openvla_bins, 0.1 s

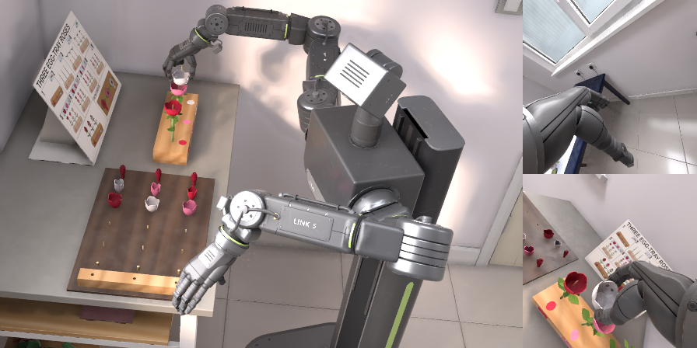R -232 -279 2078, -10 76 64, -98 4 -20, 40, tips 13 12 104, 20 65 105, 5 65 105, -8 35 49, -18 35 43. L -115 219 1346, -10 75 65, 80 -33 50, 81, tips 13 10 103, 18 -89 104, 3 -90 105, -11 -90 102, -24 -88 86. Base. Camera 1402, 10 -75 -65

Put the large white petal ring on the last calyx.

128 116 142 128 134 134 80 128 128 128 128 128 128 128 128 128 128 128 128 128 128 128 128 128 128 128 128 128 255 128 128 128 128 128 128 128 128 128 128 128 128 128 128 128 128 128 128
